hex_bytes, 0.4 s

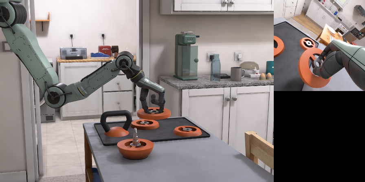R 72 388 1592, 2 100 1, 99 -3 16, 21, tips 21 29 149, 20 84 150, 8 54 76, -14 52 68. Camera 529, 0 18 98, 100 0 0

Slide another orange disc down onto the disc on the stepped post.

42257D76D8187E8910F4A800800800800800800800800800800800800
